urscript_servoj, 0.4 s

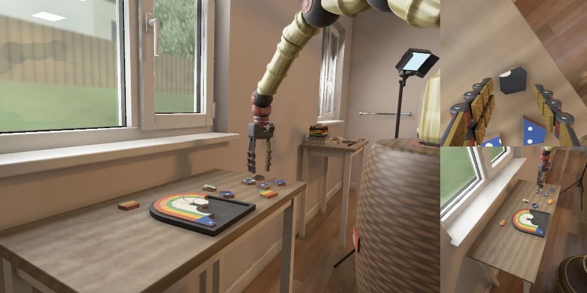R joints 53 54 20 57 0 48 -1, 485 -598 54, 0 0 -100, -78 -63 0, 58. Torso joints 314. Camera 296 576 289, 29 -95 -13, -96 -30 2
servoj([0.9206, 0.9411, 0.3522, 1.0004, -0.0010, 0.8400, -0.0259])
rq_move(143)
set_torso([0.314])

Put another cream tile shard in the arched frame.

servoj([0.9197, 0.9647, 0.3551, 0.9872, -0.0019, 0.8260, -0.0252])
